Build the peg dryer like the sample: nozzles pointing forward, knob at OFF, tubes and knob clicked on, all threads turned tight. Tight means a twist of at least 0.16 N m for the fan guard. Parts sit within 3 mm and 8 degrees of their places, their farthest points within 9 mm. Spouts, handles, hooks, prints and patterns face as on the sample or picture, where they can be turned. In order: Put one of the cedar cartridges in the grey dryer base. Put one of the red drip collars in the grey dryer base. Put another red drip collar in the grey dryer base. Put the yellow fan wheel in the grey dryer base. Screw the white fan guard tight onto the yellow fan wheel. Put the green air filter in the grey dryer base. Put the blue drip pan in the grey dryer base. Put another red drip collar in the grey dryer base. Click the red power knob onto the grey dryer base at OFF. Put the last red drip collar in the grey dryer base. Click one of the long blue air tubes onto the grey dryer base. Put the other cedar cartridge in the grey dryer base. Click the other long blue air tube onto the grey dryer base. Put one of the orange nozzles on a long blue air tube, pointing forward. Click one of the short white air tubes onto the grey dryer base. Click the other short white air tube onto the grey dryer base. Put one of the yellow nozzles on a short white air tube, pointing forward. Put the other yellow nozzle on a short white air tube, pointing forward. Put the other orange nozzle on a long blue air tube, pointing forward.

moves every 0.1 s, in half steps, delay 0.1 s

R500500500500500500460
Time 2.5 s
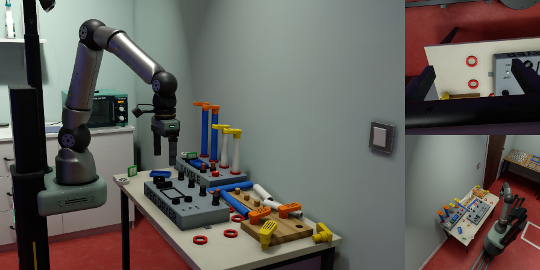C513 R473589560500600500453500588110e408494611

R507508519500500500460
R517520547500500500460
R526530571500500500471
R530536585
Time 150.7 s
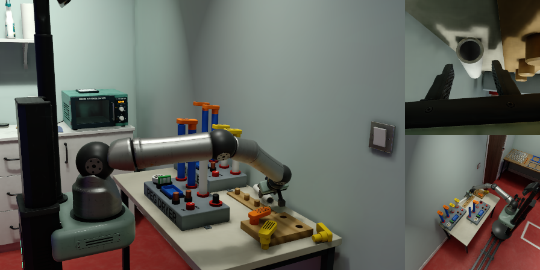C513 R571656665492563577404517476054e516577565

R499520523
R498510512
hold
hold
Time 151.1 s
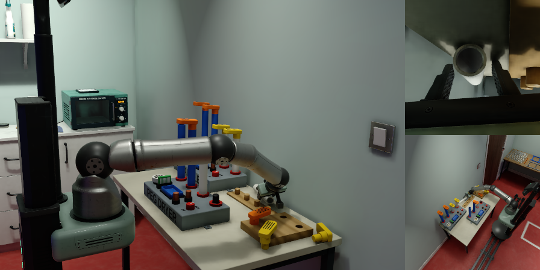C513 R571660669492563577404518476054e515582570

R500498500500500500468
hold
hold
hold
hold
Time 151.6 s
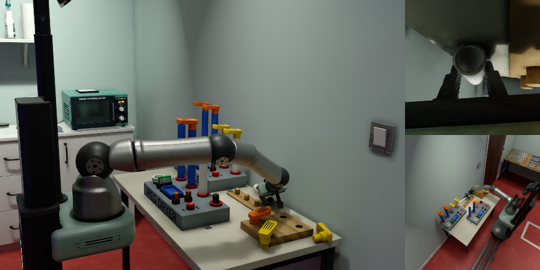C513 R571659669492563577404518476032e515582570

hold
R498474487492502504500
R493448475484504510500
R483436474477506514500
R471440480474508517500
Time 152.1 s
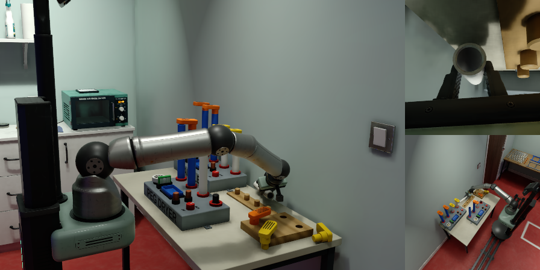C513 R570652666491568572403511478032e515575569

R465440485471510518500
R463442484469510518500
R460444487467510517500
R457444489468510515500
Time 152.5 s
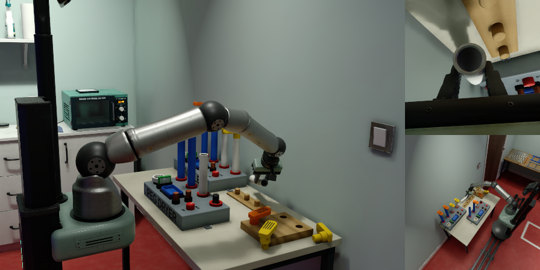C513 R562639662486581557401494484032e509556574

R457444489469512513500
R456446488469512513500
R455446490469512513500
R455444490469512513500
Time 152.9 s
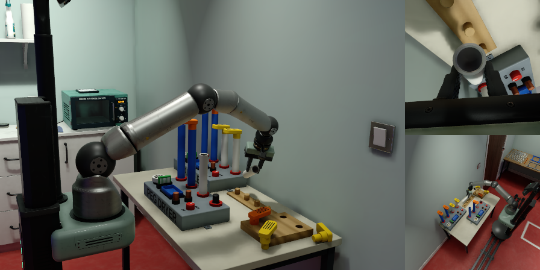C513 R553627660482591538402482497032e500544581

R455444490469512513500
R456444488469514511500
R455446484467514511500
R452448479468512509500
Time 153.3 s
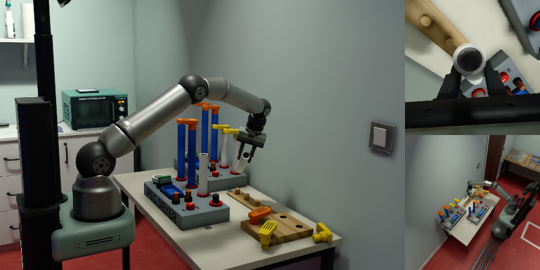C513 R543615657477596517404474512032e492537588

R452450472468512509500
R452454466466514508500
R454460458467514506500
R453468450467512504500
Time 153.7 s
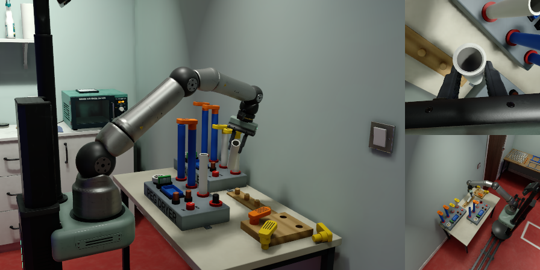C513 R531603649471596494408474531032e484530592

R458478439467512504500
R461488436467512504500
R468500429465512504500e476480503
R468506429466512502500
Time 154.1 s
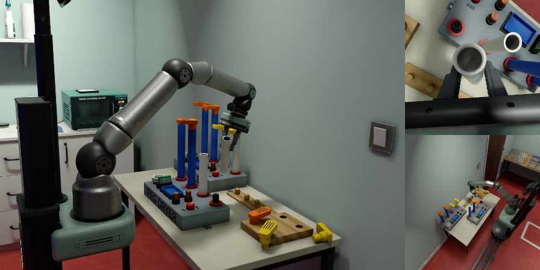C513 R523600635467590473413482545032e478524591

R472510430466512500500
R474516429465512499500
R477528438465512499500
R482534450469510499500
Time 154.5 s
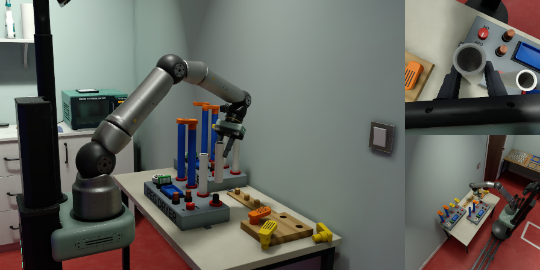C513 R517603621464582456417494555032e475521592

R488522471481506500500
hold
R500502500
hold
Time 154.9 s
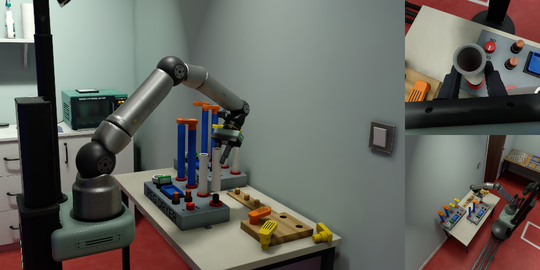C513 R515607616463577448419500559032e475523594

hold
hold
R502514501
R502528501498500499500
R500532500
